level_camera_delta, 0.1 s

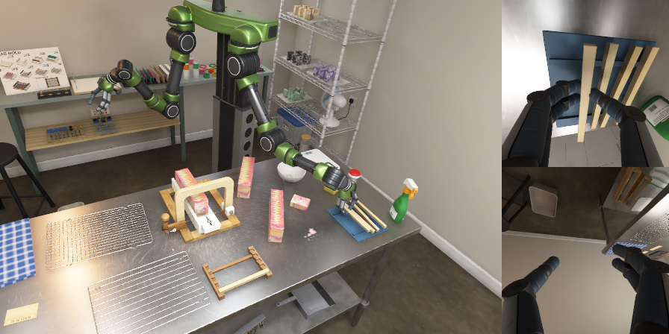R -707 777 1530, -43 77 -48, 75 0 -66, 79, tips 0 -48 146, 12 48 147, -12 48 147. L 535 1024 1157, 26 97 0, 86 -22 46, 9, tips 0 13 144, 12 -13 146, -12 -13 146. Base. Camera 1078, 5 58 81, 100 -8 0

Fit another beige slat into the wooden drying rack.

R500500500500500500501t500500500i500500500m500500500 L493454495501503500491t500487495i500512495m500512495 B500500500
